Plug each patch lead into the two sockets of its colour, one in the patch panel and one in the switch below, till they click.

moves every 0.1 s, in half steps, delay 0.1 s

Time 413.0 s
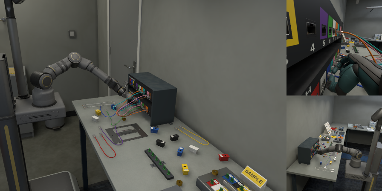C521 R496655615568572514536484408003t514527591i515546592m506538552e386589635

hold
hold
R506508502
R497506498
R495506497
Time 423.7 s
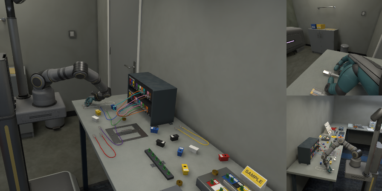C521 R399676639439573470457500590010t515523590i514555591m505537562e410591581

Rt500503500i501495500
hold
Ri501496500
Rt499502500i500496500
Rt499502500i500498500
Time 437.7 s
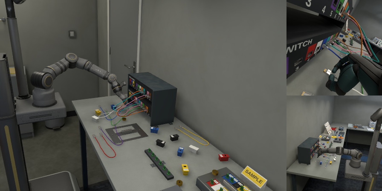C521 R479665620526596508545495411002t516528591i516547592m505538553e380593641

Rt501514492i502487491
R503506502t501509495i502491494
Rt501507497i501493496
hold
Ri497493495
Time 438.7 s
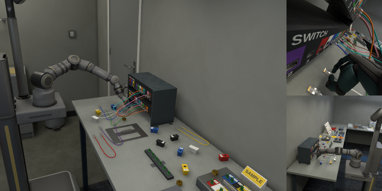C521 R480668621521597508547496412002t516527591i517547591m505538553e382594640

hold
hold
R502508487t501508496i500494497
R503520478
R505530472
R504536476
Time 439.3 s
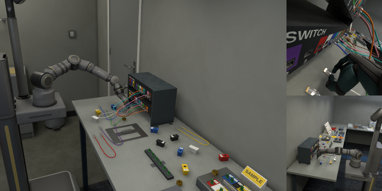C521 R480669619522597508547496412002t516527591i516547591m505538553e383595639

R504532483
R501526491
R501516496
hold
Rt500509496i501493496
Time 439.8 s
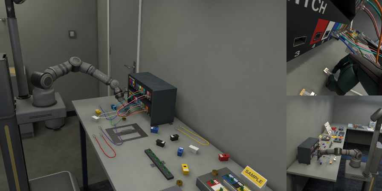C521 R480674616522597508547496412002t516528591i515547592m505538553e384597639

Rt501510495i502491495
Rt500512494i502490494
Rt501513493i503488492
Rt500507497i500493496
Rt500499500i499499500
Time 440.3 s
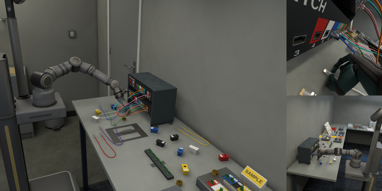C521 R480674616522597508547496412002t516528590i516547592m505538553e384597639

Rt500499500i500501500
Rt500498500i500502500
Rt500497500i499503500
Rt500496500i499504500
Rt499496500i499507500m500499504
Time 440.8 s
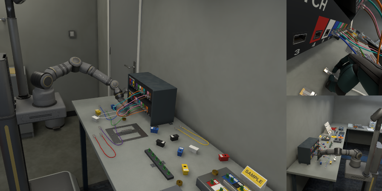C521 R480675616521597508547496412006t516525590i515549592m505538553e384598639

Rt499498500m500498506
Rm500499507
Ri500501500m500500505
Rm500500504
Rm500500503
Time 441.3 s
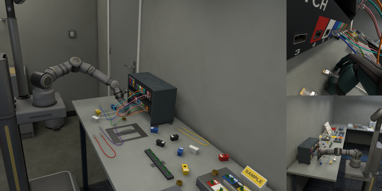C521 R480675616522597508547496412011t515523590i514556592m505536560e384598639

hold
hold
R500500500511498484500t500499501i500501500
R498502499521498466500
R497504498529498454500
R497504498532498449500
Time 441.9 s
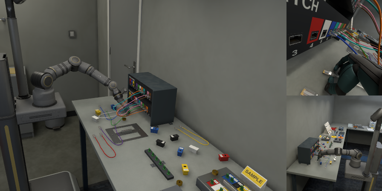C521 R481675617534592516548498412012t515522591i515556592m505536562e382596640

R497504498533498448500
R497502498531498451500
R498500499522498464500
R499500497
hold
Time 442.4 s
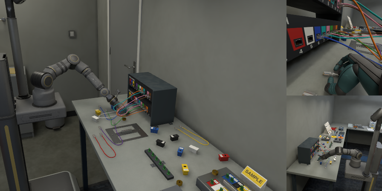C521 R481675617559574533549500413012t515522591i515556592m505536562e381593640

R501500498502500497500
hold
hold
hold
R500494500
R501490498500498500500
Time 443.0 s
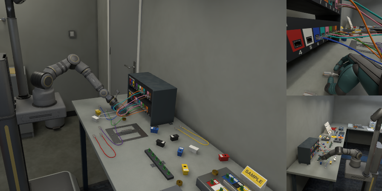C521 R481675617560573533549500413012t515522591i515556592m505536562e381593640

R504490498499484502500
R507494497499470502500e543448447
R510496500500458500500
R511500502500454500500e552458434
R506506502503466499500e538480456
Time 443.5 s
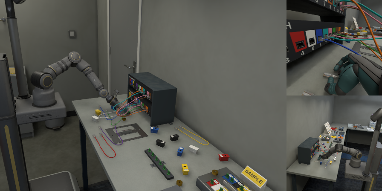C521 R482674617554574541562499421012t515522591i515556592m505536562e388584631

R503512502
R499510502502492501500
R500506500
hold
hold
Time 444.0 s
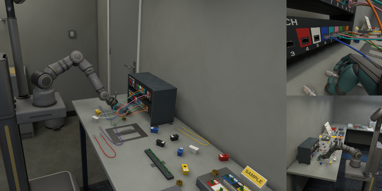C521 R482675618548573548571500429012t515522591i515556592m505536562e391584628

Rt499500499
Rt499506499i500495500
hold
Rt500504500i500495500
Rt500502500i500495500
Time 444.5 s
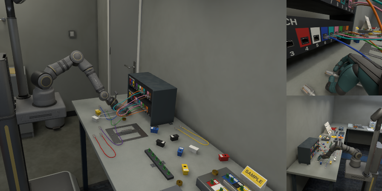C521 R482676618548573548571500429005t514527590i515552592m505536562e391584628

Ri501495500
Rt500501500i501495500
Rt500498500i500499500
Rt501505497i501493496m500500499
Rt501512494i502488492m500500497
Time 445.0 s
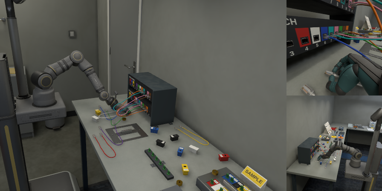C521 R482676617548573548571500429003t515527590i515548592m505536562e391584628

Rt502514493i503487492
Rt501509496i502491495m500500497
Rt500507497i500493496m500500497
hold
Ri500492496m500500497
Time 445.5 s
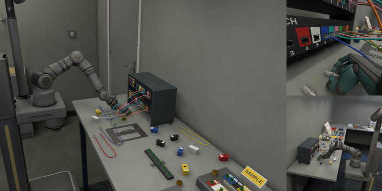C521 R482676618548573548571500429002t515528590i516548592m505536558e391584628

hold
hold
Rm500500498
Re506498492
Re509490484
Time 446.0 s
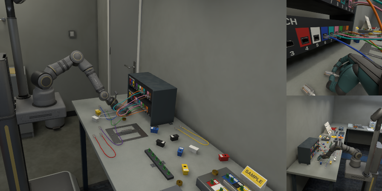C521 R482676618548573548571500429002t515527590i517547592m505536555e391584628

R500488500m500501498
R500474500
R496454502502508494500e470480516
R491438503505516489500e451480532
R479428505509532480500
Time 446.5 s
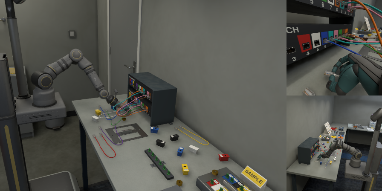C521 R482670618551572547568499427002t515527590i517547592m505537553e388580628

R471426507513546470500t501508497
R470436508513548467500t501509496i500491495
R476450510512540472500t501511496i501489494
R483464508509530477500t502513494i502488492
R488474504507526483500t502514493i503486491
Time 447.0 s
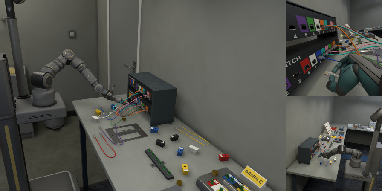C521 R477658619574557535545495411002t514527591i515547592m505537553e369588644

R489478505506522485500t502515492
R492488512510516485500t501511494i502489493e474522514
R493480510509518484500t501510495i502490494e527428468
R497476501509530480500t501508496i501491495e548406455
R503476492508540478500i499492495
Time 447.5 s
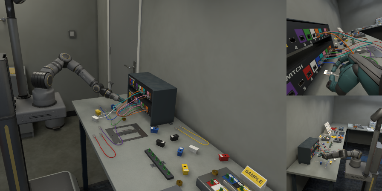C521 R476653620585546527532496405002t514528590i519547593m505537553e366588645

R516500487505536482500
R533522484505524489500t502508497
R540532484
R535528485
R521518490
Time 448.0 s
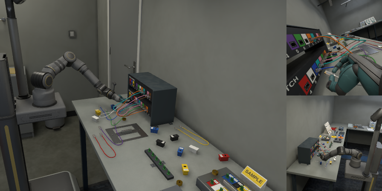C521 R481656618592538513516497401002t515527591i515547592m505537553e374591643

R511510495
R504504498500500500500
hold
hold
hold
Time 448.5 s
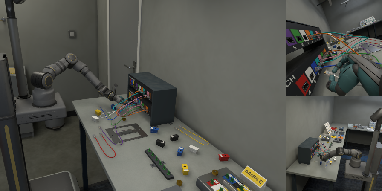C521 R483657617592538513515497401002t515527591i515547592m505537553e375592643

R517498507501500506500
R531496514501502513500
R542494519501502516500e536486476
R542494519500502517500e532492478
R533496515e521502488
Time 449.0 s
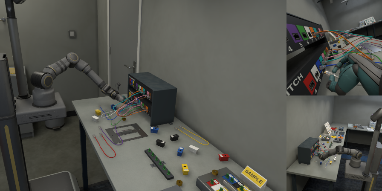C521 R488657620589544512514499401002t515527591i515547592m505537553e380590639

R524498511e513508495
R513498506501498503500e503510502
R508500503501498503500e499508504
R503500499499498512500e503492495
R503500499496496524500e512474482
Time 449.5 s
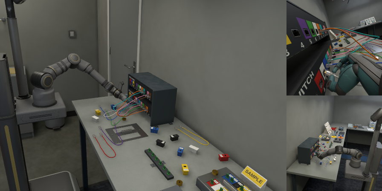C521 R491657621587548513515499401002t515527591i515547592m505537553e382591639

R501496498493496539500e523454463
R501492498490498549500e531448451
R503490499492498548500e531456451
R503488499493498542500e524468461
R503490499495488533500e515474471
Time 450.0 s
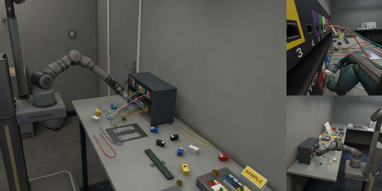C521 R491656621571569511517498401002t515527591i515547592m505537553e386584633

R503490499494478527500t501510496i502491495e506476477
R504492501t501509496e500486490
R503492502498486506500t501510495i502490494e494494501
R504494501497480508500t501512494i501488493e495490497
R506498499497468512500t502513493i501487491
